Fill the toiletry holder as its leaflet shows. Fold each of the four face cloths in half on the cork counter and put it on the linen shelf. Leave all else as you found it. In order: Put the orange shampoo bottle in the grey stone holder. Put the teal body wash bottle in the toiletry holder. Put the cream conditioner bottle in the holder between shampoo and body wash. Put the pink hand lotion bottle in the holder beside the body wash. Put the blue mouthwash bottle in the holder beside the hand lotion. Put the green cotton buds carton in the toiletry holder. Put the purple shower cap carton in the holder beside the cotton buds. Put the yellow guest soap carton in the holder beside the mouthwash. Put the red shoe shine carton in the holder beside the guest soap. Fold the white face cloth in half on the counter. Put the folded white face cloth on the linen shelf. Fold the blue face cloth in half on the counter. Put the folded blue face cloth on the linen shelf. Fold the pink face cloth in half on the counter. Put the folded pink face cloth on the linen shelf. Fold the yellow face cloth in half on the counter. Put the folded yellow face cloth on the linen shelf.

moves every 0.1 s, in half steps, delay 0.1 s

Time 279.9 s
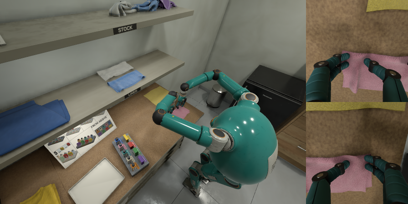C545 R574730476501600501571499570033t500476644i512525645m488526646e643655500 L546731448499600499571501570032t500524645i512476646m488474646e518657380

R497504497i500497500 L501506502i500503500m500505500
Rt500503500m500496500 L501506502t500497500i500503500
R497504497i500497500m500495499 L501506502t500497500
R497504497t500503500i500497500 L503506503t500497500i500503500m500505500
R497504497i500497500 Lt500497499m500505499
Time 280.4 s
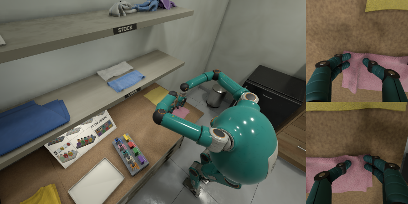C545 R574730475501600501571498570028t500479644i512523646m488524646e642655500 L546731449499600499571501570028t500522644i512478646m488475646e518657381

R497504497i500497500m500496500 L501506502t500497499i500503499m500506499
R497504497t500502500i500496500m500496500 L503506503t500497499i500503499
R497504497t500502500m500496500 L503506503
R497504497t500502500m500496500 L503506503
R497504497t500502499i500496499m500496499 L503504503t500498500i500502500
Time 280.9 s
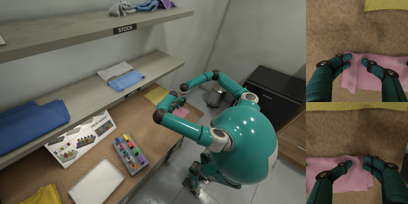C545 R573730475501600501571498570023t500481644i512521646m488521646e641656500 L547731449499600499571501570023t500519644i512480645m488478646e519657382

R497504497t500502499m500496499 L503504503
R497504497i500496499m500496499 L503506503m500504500
R497504497 L503504503t500499500i500502500m500504500
R497504497t500501500i500497500m500497500 L503504503t500499500
L503506505t500499500i500503500m500505499
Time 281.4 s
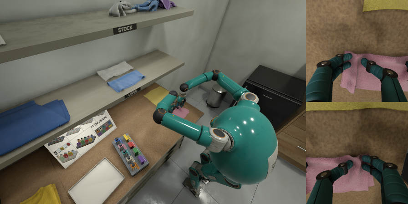C545 R573730474501600501571498570019t500483643i512519645m488519645e641656499 L547731449499600499571501570020t500517644i512481646m488479646e519657382

R497504497 L503506505t500499500
Ri500497500m500497500 L503506503t500499500
R497504497t500501501 L503506503
R495504496i500496499 L505504504t500499500m500504500
Rt500501500m500496499 L505504504i500503500
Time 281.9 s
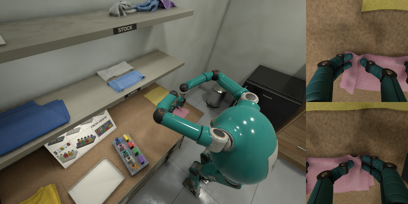C545 R572730474501600501571498570017t500485644i512519646m488519646e640656499 L548731450499600499571501570017t500515643i512482646m488481645e519657383

R497504497t500501500i500495499 L503506503
R497504497 L503506503t500499501m500503500e501496502
Rm500497500 Li500502500
Rm500497500 Lt500499500i500502500m500503500
Rt500501500 Lt500499500i500503500m500503500
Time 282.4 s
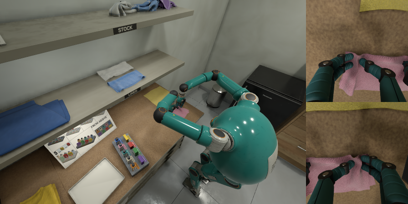C545 R572730474501600501571498570014t500486643i512517646m488517646e640656499 L548731450499600499571501570011t500513643i512485646m488485645e519656383

hold
Rm500497499 Lt500499500i500503500
Lm500503500
Rt500505498i500493498m500493498 Lt500494498i500506498m500506498
R497504497t500512495i500488496m500488496 Lt500487495i500512496m500511496
Rt500515493i500485495m500486495 L501504502t500484493i500514495m500514495
R497502497t500514494 L501504502t500485493i500512495
Rt500512495i500489497m500490497 L501504502i500513495m500512496
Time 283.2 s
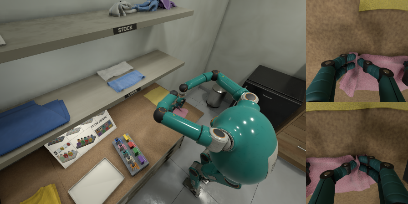C545 R571730473501600501571499570001t500491642i512510644m488510644e639656499 L548731451499600500571501570002t500509642i512489645m488490644e520657384

L501502502t500486493
R498500499t500512494i500489496m500489496 Lm500512495
Rt500513494i500488495m500488496 L502502501m500512495
R498500499 L502500501
hold
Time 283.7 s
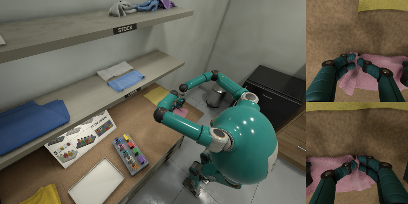C545 R571730473501600501571499570000t500492642i512510645m488509645e639656498 L549731451499600499571501570001t500508643i512490645m488490645e520656384

Rt500514493m500488495 Lm500512495
Ri500487495 L500502500
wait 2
R500496500 L500496500
R501488498 L501490498
R502480499t500515493 L502480499
R503476497498500501500e508482502 L503474497
R503472497m500488495e504478499 L504472495m500512495
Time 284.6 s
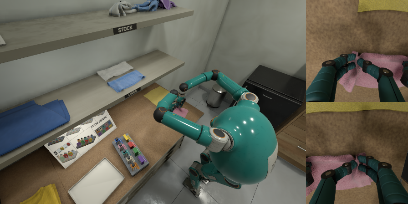C545 R571727473501600501571499570000t500492643i512510645m488509645e640653499 L549728451499600500571501570001t500508643i512490645m488491645e520655383

R503472497500498500500i500486494 L504472495
R504466495501498502500 L506466495504498501500i500513495
R509460490503500505500t500515492m500487494 L509460490505498504500
R512448487507500506500 L512448487507500506500t500485493
R513442485508500507500 L513442485508500509500
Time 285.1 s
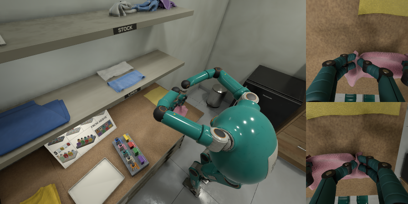C545 R573717471498600502571500571000t500492643i512510646m488509645e643647499 L551718449497600502571500571001t500509643i512490645m488491645e519648380

R513438485508500509500 L513438483508500509500
R513438483508500509500 L515438484508500509500i500514494m500512495
R515438485508500509500 L515438485508500509500m500513495
R513438485510500509500 L513438485508500509500t500485492
R512430487510500509500 L513432485508500509500t500484492
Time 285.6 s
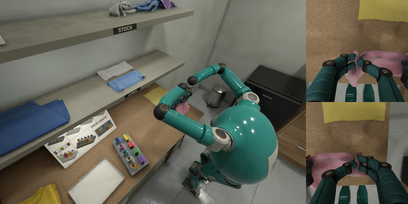C545 R577700467489599510571501571000t500492643i512510646m488509645e648636499 L554701445489599511570500571001t500508643i512490646m488491645e519639375

R512422487510500509500e518450489 L512422487510500509500e509454482
R510416486510500509500 L510416488511500512500e513450483
R510416488512500510500 L512416489511500512500m500513494e514450481
R509414490511500512500 L510416488511500512500
R509416490511500512500 L509416490509500511500
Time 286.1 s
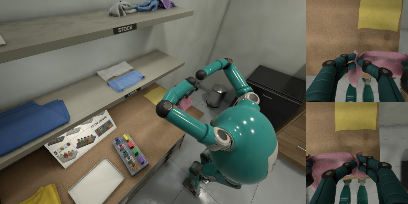C545 R579678463480596520571500571000t500492643i512510646m488509645e653624495 L557680442480596521571500571001t500508643i512490646m488491645e523626370

R507416492511500512500 L507416492509500511500
R504414493511500512500 L504414493511500512500
R501414496513500512500 L501414496513500512500
R499416498513500512500e513460477 L501414498513500514500
R498414499513502512500e514460475 L498416499513500514500e520462487
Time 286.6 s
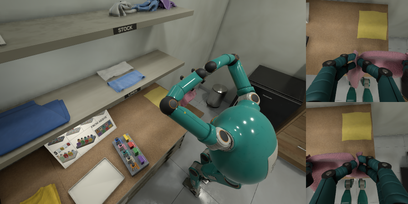C545 R581655462469590531570500571000t500492643i512510645m488508645e657613490 L558656440469590531571500571001t500508643i512490646m488491645e527616367

R498414501513502512500e511464476 L498416499513500512500e523462486
R498414499513500512500e511466476 L498416499513500512500
R498416499513500512500 L498416499513500514500
R498414499515500515500 L498414499513500514500
R496416501515500515500 L498416501513500514500
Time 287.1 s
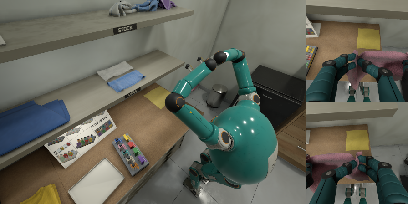C545 R580632462459581541571500570000t500492643i512510645m488508645e659604483 L558633440459581541571500571001t500508643i512490646m488491645e533607364

R491418508515500515500 L491418508515500515500
R485424515516500515500 L485424515516500515500
R477432522518500518500 L479432523518500518500
R471440527518500518500 L474442526518500518500
R474454524515500515500 L474456524515500515500
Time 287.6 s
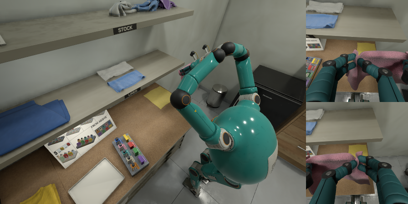C545 R576611466448568552571500571000t500492643i512509645m488508645e660600479 L554611444448568552571500571001t500508643i512490646m488491645e537603364

R482468518511500512500 L480468519511500512500e506492495
R491484510507500506500 L489482509
R497494503 L498494501503500503500
hold
hold
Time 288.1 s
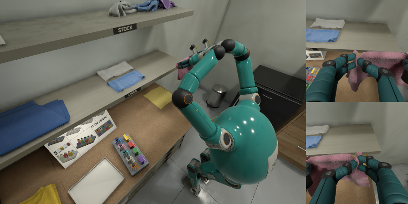C545 R572604469444560556571500570000t500492643i512509645m488508645e659599478 L550605447444560556571500571001t500508643i512490646m488491645e538602363

L500500500
B504502500
B516506500
B531510500
B541514500
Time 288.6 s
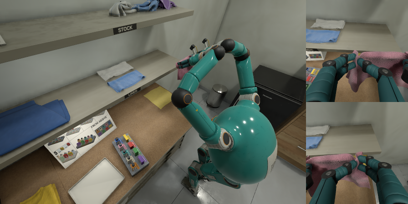C545 R570604470443560557571500571000t500492643i512509645m488508645e653599481 L548605448443560557571500571001t500508643i512490646m488491645e532602366

B542514501
B534512501
B519507500
hold
hold
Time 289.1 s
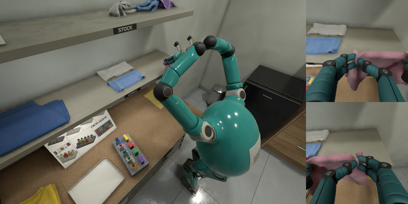C545 R551605480444561556571500571000t500492643i512509645m488508645e639599489 L529606458444561556571500571001t500508643i512490646m488491645e518602373

hold
hold
hold
hold
hold
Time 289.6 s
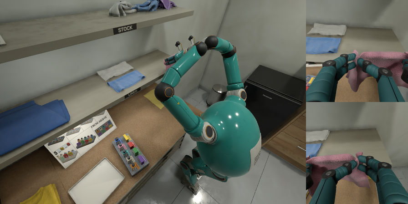C545 R553605479444561556571500571000t500492643i512509645m488508645e640599488 L531606457444560556571500571001t500508643i512490646m488491645e518602373

hold
hold
hold
hold
hold
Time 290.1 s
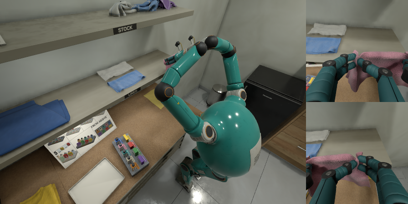C545 R553604479444560556571500571000t500492643i512509645m488508645e640599489 L531606457443560556571500571001t500508643i512490646m488491645e518602373

hold
R491504510 L491504510
R479508521 L479506521
R467512534501500502500 L467512534501500502500
R460514545503500503500 L460514545503500503500
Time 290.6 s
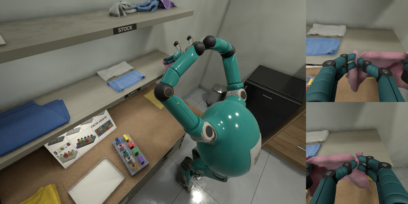C545 R549606483443560557571500571000t500492643i512509645m488508645e638601490 L527607461443560557571500571001t500508643i512490646m488491645e517603375

R457518548 L457516548
R455516547501500502500 L458514546504500501500
R455516547503498503500 L458516546
R458516546503498503500 L456516545501500502500
R458516546503500503500 L455516547503500503500
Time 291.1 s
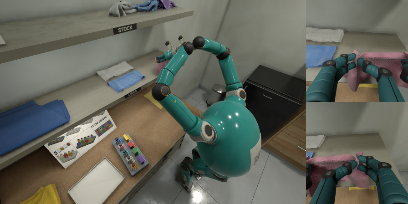C545 R537610496442558557570500571000t500492643i512509645m488508645e633606493 L515611474442558558571500571001t500508643i512490646m488491645e515608381

R458518546 L458516546503500503500
R460518545501500502500 L461516543
R461518541503498503500 L462516539501500502500
R466518538 L465518536503500503500
R467520534501500502500 L467520534e499510512
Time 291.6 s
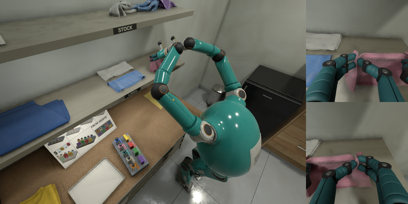C545 R526615508441556558570500571000t500492643i512509645m488508645e627611494 L504615486441555559571500571001t500508643i512490646m488491645e514613387

R468520532 L467520534
R468520532501500502500 L468520532502500501500
R468520532503500503500 L468520532503500503500
R468520532 L468520532
R468518532 L468520532
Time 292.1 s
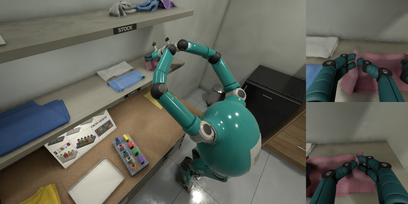C545 R517620517440554559570500571000t500492643i512509645m488508645e621616494 L495621495440554559570500571001t500508643i512490646m488491645e514616391

R470518533502500501500 L470518533
R473516530 L470516531
R474514526 L473514528
R474514526 L474512526
R474514526 L474514526
